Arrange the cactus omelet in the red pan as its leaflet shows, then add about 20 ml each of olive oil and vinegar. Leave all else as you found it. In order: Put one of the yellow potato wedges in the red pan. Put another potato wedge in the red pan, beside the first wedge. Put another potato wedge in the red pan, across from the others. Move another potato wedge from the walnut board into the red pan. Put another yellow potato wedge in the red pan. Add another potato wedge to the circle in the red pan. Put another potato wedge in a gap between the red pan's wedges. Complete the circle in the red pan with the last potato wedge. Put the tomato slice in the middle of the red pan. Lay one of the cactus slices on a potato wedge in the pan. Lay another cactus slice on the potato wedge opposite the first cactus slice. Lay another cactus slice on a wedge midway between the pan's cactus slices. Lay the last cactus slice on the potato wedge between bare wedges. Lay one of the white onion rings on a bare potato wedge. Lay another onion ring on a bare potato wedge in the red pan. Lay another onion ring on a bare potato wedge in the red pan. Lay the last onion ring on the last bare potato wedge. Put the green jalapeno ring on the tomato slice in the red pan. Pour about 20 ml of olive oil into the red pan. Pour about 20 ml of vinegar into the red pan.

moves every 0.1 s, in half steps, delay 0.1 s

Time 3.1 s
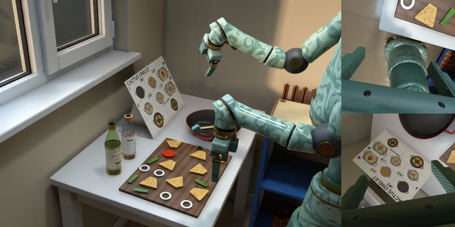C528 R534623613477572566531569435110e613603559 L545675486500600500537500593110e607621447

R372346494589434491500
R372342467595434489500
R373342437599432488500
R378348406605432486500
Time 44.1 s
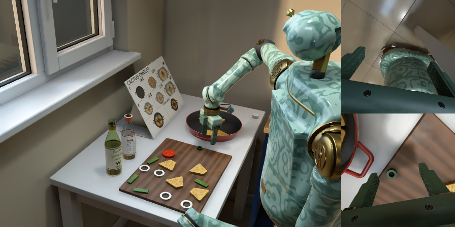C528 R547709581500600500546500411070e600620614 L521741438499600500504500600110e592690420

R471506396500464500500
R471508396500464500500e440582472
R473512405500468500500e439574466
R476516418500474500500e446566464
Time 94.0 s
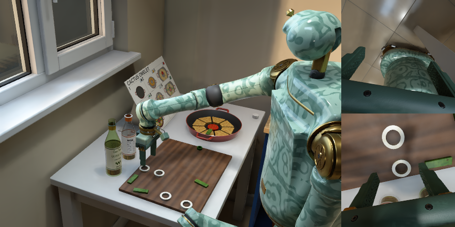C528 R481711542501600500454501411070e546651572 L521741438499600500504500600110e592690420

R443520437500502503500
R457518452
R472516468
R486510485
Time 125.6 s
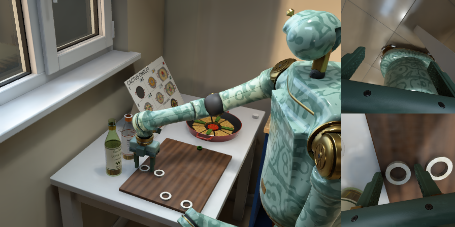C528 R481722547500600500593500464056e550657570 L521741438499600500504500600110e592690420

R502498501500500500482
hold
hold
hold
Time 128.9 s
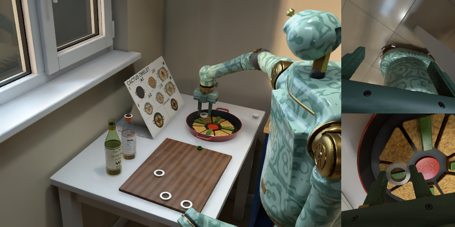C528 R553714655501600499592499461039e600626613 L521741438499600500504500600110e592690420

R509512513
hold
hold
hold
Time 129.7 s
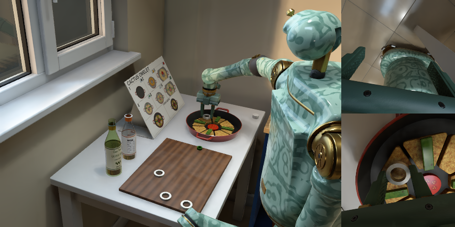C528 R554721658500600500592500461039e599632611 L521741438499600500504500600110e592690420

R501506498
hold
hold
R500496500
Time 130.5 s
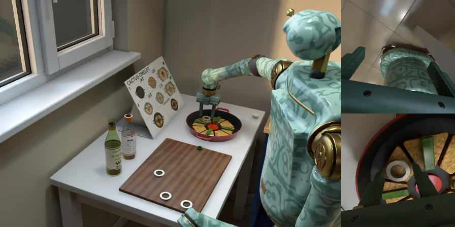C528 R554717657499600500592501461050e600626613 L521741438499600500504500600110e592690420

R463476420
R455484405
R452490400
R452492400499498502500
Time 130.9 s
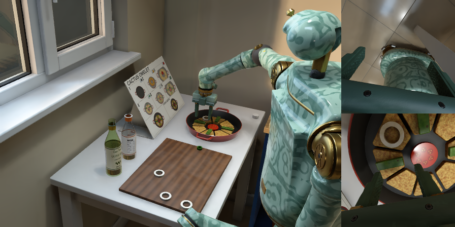C528 R544712637500600501592500461056e601618614 L521741438499600500504500600110e592690420

R450494399
R452496400
R452496400
R450496399
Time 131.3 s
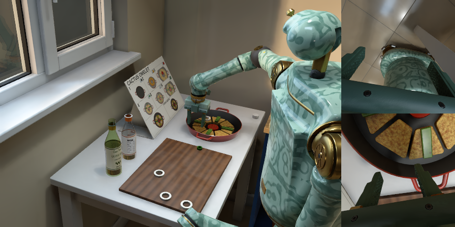C528 R535711618499600500592501461056e599625613 L521741438499600500504500600110e592690420

R450498401500498500500
R452500400
R452502400
R452502400
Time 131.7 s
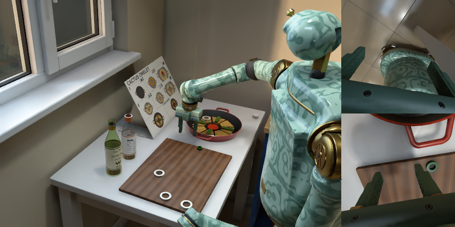C528 R524711596499600501593501462056e592639609 L521741438499600500504500600110e592690420

R450502399
R452502403
R452504403500498500500
R452504400
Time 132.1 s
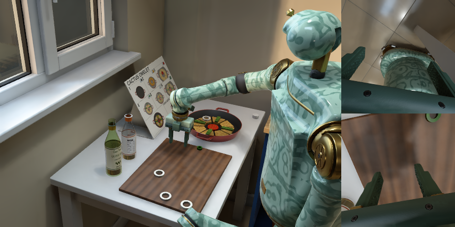C528 R513711574500600501593501463056e578650599 L521741438499600500504500600110e592690420

R452504400
R452506400
R455508408
R462510419499498502500
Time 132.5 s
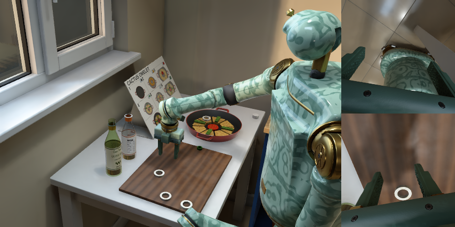C528 R502713552500600501593500463056e564657586 L521741438499600500504500600110e592690420

R471510438
R480510459
R491506479
hold
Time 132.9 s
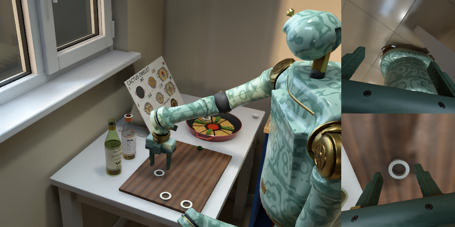C528 R496715540500600500593500464056e558659578 L521741438499600500504500600110e592690420

hold
hold
R502518501
R502536501
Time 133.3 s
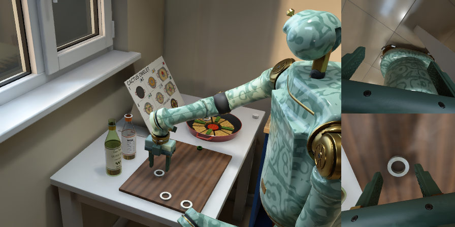C528 R496715540499600500593501464056e559660578 L521741438499600500504500600110e592690420

R503534500
R502520501
R500508500500500500500
hold
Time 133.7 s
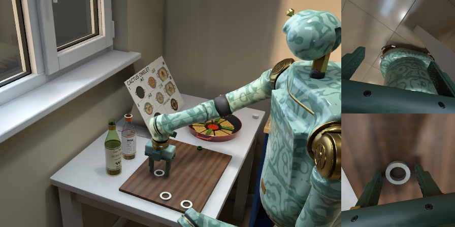C528 R497722540500600500593500464056e560662577 L521741438499600500504500600110e592690420

hold
R500500500500500500482
hold
hold
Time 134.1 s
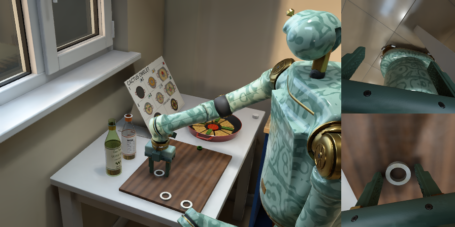C528 R496722540500600500593500464041e559662577 L521741438499600500504500600110e592690420

hold
R501496498
R501480498
R503464503
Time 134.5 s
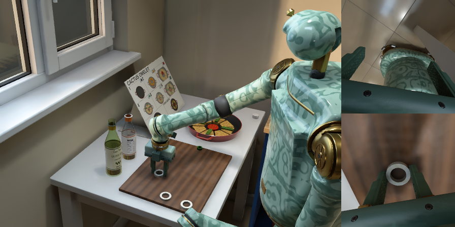C528 R497720540500600500593500464040e559661577 L521741438499600500504500600110e592690420

R512460523e510488525
R525466545
R537472567
R543476582498502499500
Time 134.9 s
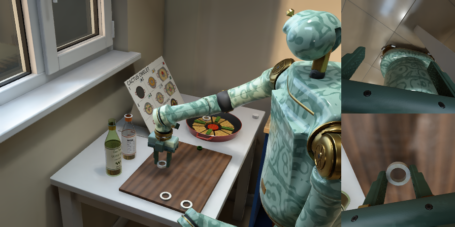C528 R502712551499600500593501464040e564658586 L521741438499600500504500600110e592690420

R546482587
R546484587
R545486589501502498500
R546490590
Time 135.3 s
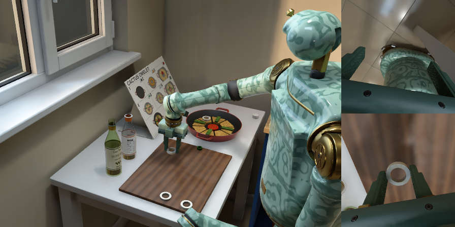C528 R511709568500600500593500463040e577650599 L521741438499600500504500600110e592690420

R547492589
R547492589
R546494590
R545496589
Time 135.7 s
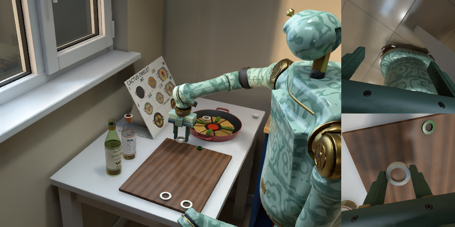C528 R521708588500600500593500462040e590639608 L521741438499600500504500600110e592690420

R546498587500502500500
R546498587
R545500589
R545504589
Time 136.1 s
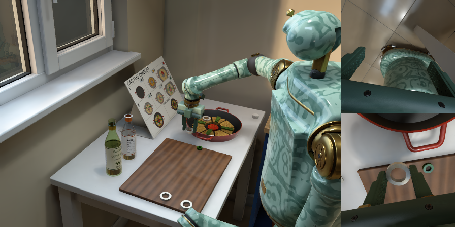C528 R532708610500600500592500461040e598626613 L521741438499600500504500600110e592690420

R546508587501502498500
R546512587
R541518578
R535522567
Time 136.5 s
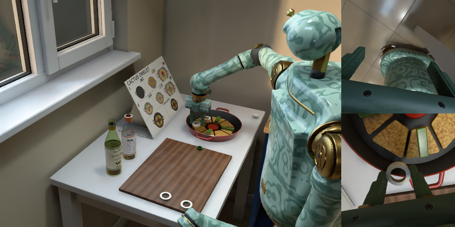C528 R541712629500600500592500461040e601618614 L521741438499600500504500600110e592690420

R525526548
R515528526
R506518511
hold
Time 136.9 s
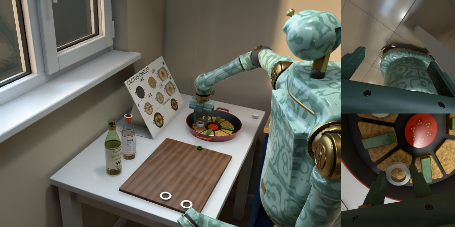C528 R544717634500600500592500461040e601621614 L521741438499600500504500600110e592690420

hold
hold
R498512499
R498524499
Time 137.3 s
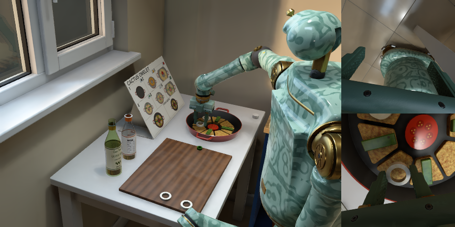C528 R544718634500600500592500461040e601622614 L521741438499600500504500600110e592690420

R498524499
R500514500499500502510
R500506500
hold
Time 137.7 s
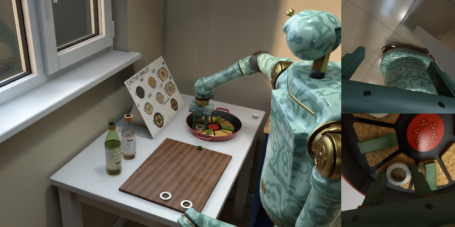C528 R544722634500600499592500460050e601626613 L521741438499600500504500600110e592690420

hold
R501496498
R503480500
R500464497
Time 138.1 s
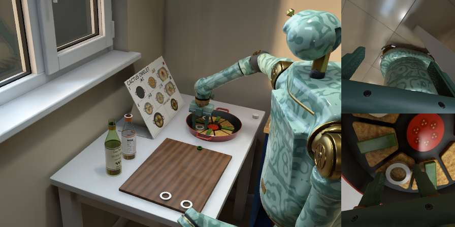C528 R544720634500600500592500461050e601624613 L521741438499600500504500600110e592690420

R494454479
R487454457500500500506
R478462431
R471472411
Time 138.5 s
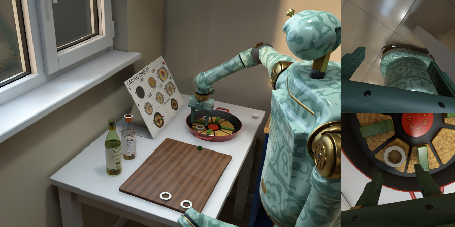C528 R540710622500600500592500461056e601616614 L521741438499600500504500600110e592690420

R470482403
R469488399
R467492400
R467496400
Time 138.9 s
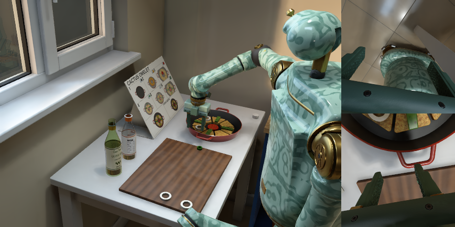C528 R534708603500600500592500461056e600622613 L521741438499600500504500600110e592690420

R469496399500498500500
R469498399
R469500402
R467502400
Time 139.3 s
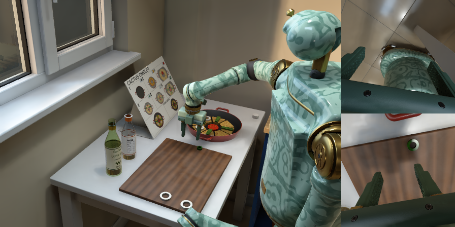C528 R527707581500600500592500462056e593638609 L521741438499600500504500600110e592690420

R467504400
R469504399
R469504399
R469504402499498502500e442552445
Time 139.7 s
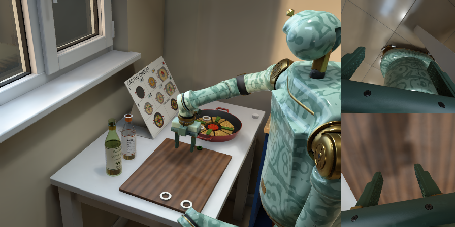C528 R520708559500600500592500462056e580651600 L521741438499600500504500600110e592690420

R467506400
R469508399
R469508399
R469508399
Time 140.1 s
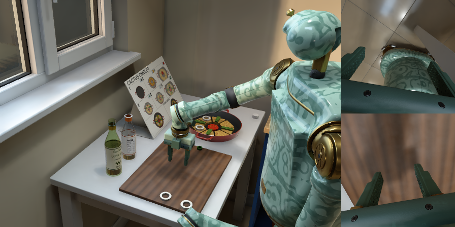C528 R513710537500600500593500462056e567659586 L521741438499600500504500600110e592690420

R467510400500498500500
R469512404
R472512410e460520421
R476514418
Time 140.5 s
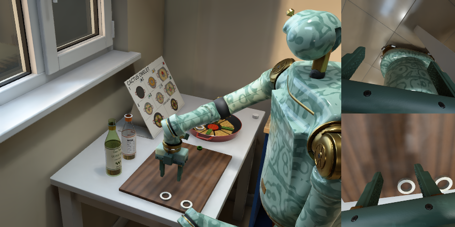C528 R506712516500600500593500463056e555664569 L521741438499600500504500600110e592690420

R480514438
R487514460
R494508482
R500502494
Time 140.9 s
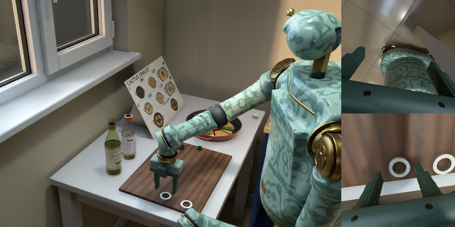C528 R503715506500600500593500463056e552665560 L521741438499600500504500600110e592690420

hold
hold
R502518501500498500500
R504536501
R504534498
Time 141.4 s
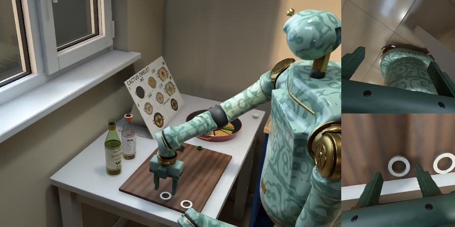C528 R503718506500600500593500464056e553667559 L521741438499600500504500600110e592690420

R501522498
hold
R502502501
hold
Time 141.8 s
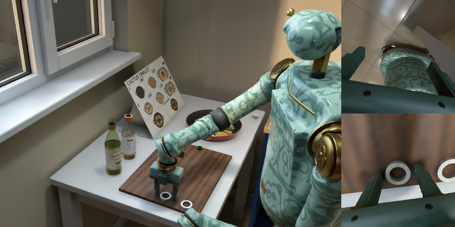C528 R503722506500600500593500464056e554668558 L521741438499600500504500600110e592690420

R500500500499500502482
hold
hold
hold
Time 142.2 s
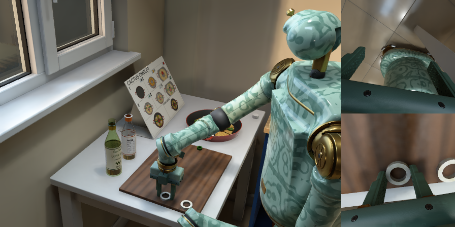C528 R503722506499600500593500464040e554668559 L521741438499600500504500600110e592690420

R500488500
R500472500
R508462512
R522464535
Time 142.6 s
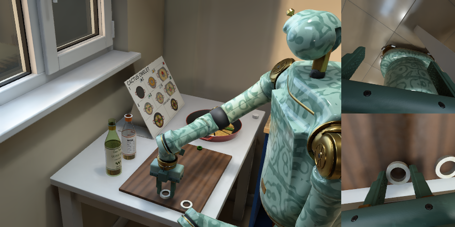C528 R504717507499600500593501464040e553666561 L521741438499600500504500600110e592690420

R533470560
R545476579
R552482590e551486584
R554484594500502497500e558484582
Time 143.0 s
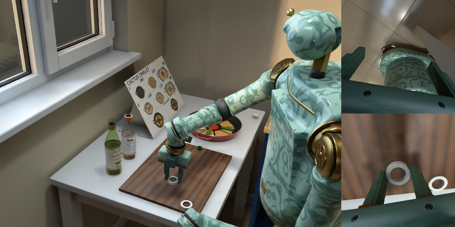C528 R513711523499600499593501464040e562663577 L521741438499600500504500600110e592690420

R552488593e562476578
R552490593
R552492593
R552492593
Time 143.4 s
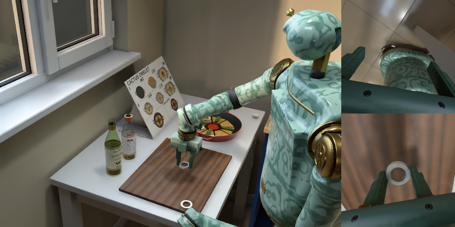C528 R524709543499600499593500463040e576656594 L521741438499600500504500600110e592690420

R552494593
R553494591
R551496591501502498500
R552496593
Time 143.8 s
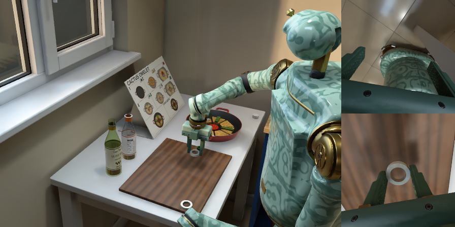C528 R535708564500600499593500463040e592642607 L521741438499600500504500600110e592690420

R552498593
R552498593
R551500591
R550500589
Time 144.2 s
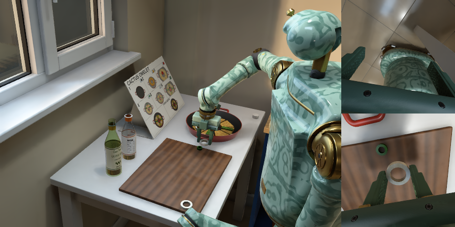C528 R548708586500600500593500462040e601617614 L521741438499600500504500600110e592690420

R551502591
R551502594500502500500
R552506593
R550510591
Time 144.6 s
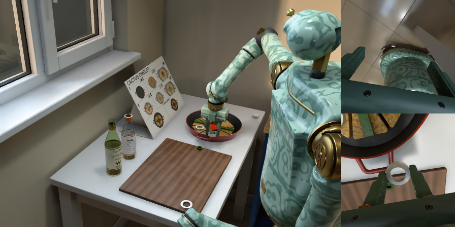C528 R559710607500600500592500461040e603598613 L521741438499600500504500600110e592690420

R547514586
R544518578500502500500
R534524561
R521528540
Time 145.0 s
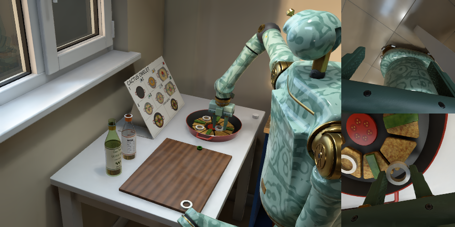C528 R566714621500600499592500460040e604597613 L521741438499600500504500600110e592690420

R513522519
R505510507
hold
hold
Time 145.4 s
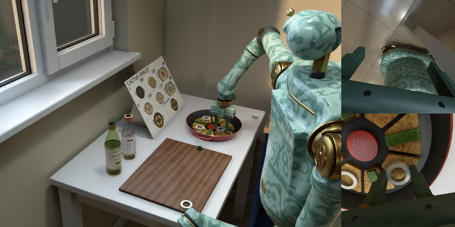C528 R568717624500600500592500461040e604599613 L521741438499600500504500600110e592690420

hold
Re507506501
R502498501e517510502
Re520512501
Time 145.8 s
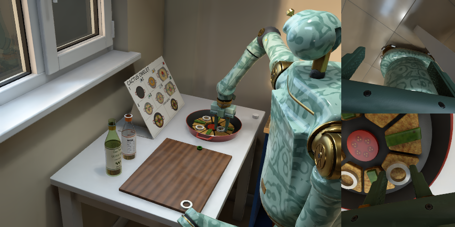C528 R568717624500600500592500461040e606600613 L521741438499600500504500600110e592690420

R503500500e520514501
Re518512500
Re518512500
Re518514500
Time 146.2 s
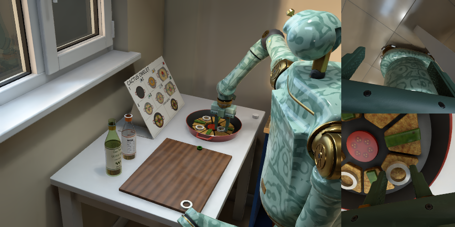C528 R568717624500600500592500461040e610603613 L521741438500600500504500600110e592690420

Re516514500
Re516516500
hold
R501500498e514510499
